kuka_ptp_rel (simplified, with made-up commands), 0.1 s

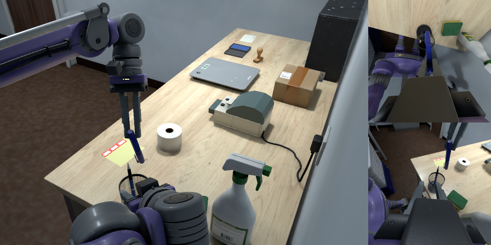R joints 33 -34 96 60 89 -97, 265 -126 201, 42 72 -56, 86 -50 0, 30. L joints -17 15 76 20 98 42, 383 -38 240, -37 -28 -89, 44 -89 10, 14. Torso joints 281. Camera -60 -419 692, 71 39 -59, 49 -87 2

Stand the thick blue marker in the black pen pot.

L: PTP_REL {A1 0.03, A2 -0.91, A3 1.46, A4 2.00, A5 1.91, A6 1.46}
L: GRIP(0.0)
